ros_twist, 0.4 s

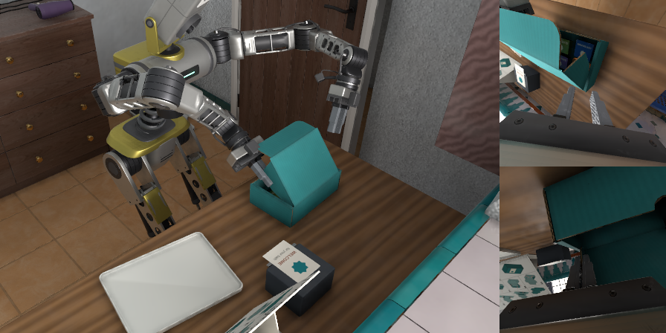R 489 -75 103, 87 -9 -49, 14 99 5, 2. L 540 171 172, 11 -49 -87, 7 87 -48, 29. Base. Camera 1043 -920 928, -47 64 -61, 79 61 3

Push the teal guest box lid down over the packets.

right_twist: {linear: {x: 0.000, y: 0.000, z: 0.000}, angular: {x: 0.00, y: 0.00, z: 0.00}}
right_gripper: {position: 0.000}
left_twist: {linear: {x: 0.046, y: -0.131, z: -0.093}, angular: {x: -0.22, y: 0.28, z: -0.15}}
left_gripper: {position: 0.079}
cmd_vel: {linear: {x: 0.000, y: 0.000}, angular: {z: 0.000}}
